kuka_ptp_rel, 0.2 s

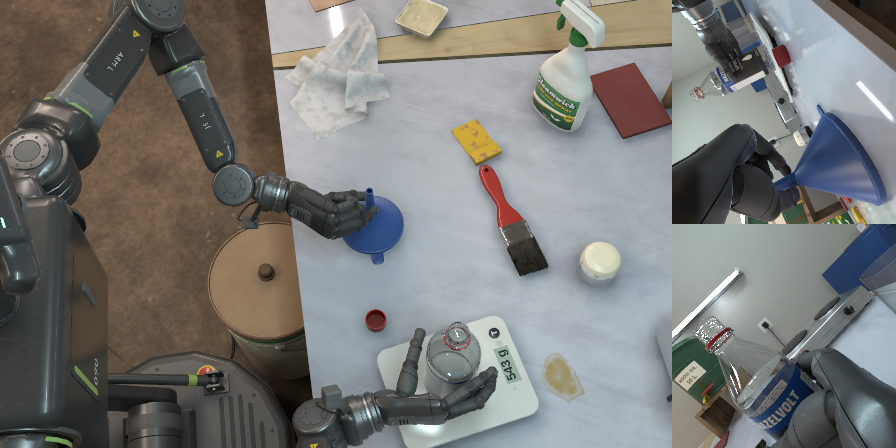R joints 81 31 -119 104 -35 -77 -155, 570 -48 132, 68 73 -4, 73 -67 13, 96, tips 15 -13 123, 21 107 124, 4 106 125, -13 107 122, -27 99 105. L joints 88 66 -129 126 -44 -53 42, 484 248 85, 91 32 -26, -33 94 -1, 6, tips 15 -32 125, 16 -62 126, 6 -43 74, -10 -40 66, -21 -39 60. Torso joints 239. Camera 427 -381 1231, 0 46 -89, 99 -13 -7

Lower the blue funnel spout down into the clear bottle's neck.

R: PTP_REL {A1 1.54, A2 3.11, A3 -0.06, A4 5.27, A5 0.57, A6 -1.48, A7 -1.93}
R: SET_little({little_x -0.2, little_y 1.7, little_z -0.6})
L: PTP_REL {A1 0.48, A2 0.32, A3 0.05, A4 0.50, A5 0.52, A6 0.18, A7 -0.48}
L: GRIP(0.0)
L: SET_thumb({thumb_x 1.5, thumb_y -12.1, thumb_z -5.6})
L: SET_index({index_x 2.0, index_y 12.1, index_z -5.5})
L: SET_middle({middle_x -0.1, middle_y 0.2, middle_z -2.4})
L: SET_ring({ring_x 0.0, ring_y 0.0, ring_z -2.8})
L: SET_little({little_x 0.3, little_y -0.3, little_z -1.7})
